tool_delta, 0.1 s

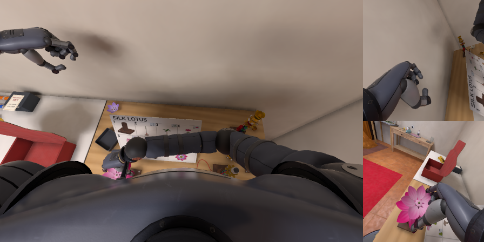R -268 604 35, -10 95 -30, -99 -7 12, 67, tips 16 -8 124, 15 103 125, 6 44 75, -10 40 67, -22 39 60. L -346 312 334, 31 94 15, -81 35 -48, 17, tips 17 -25 107, 17 -69 108, 6 -44 75, -10 -40 66, -21 -39 59. Base. Head 0 66. Camera 806, 0 91 41, 100 0 0

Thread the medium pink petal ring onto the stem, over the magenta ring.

R497499504501501501498t499501500i500497501m500500500r500500501l500500499 L499500500t500500500i500500500m500500500r500500499l500500500 B500500500 E501500
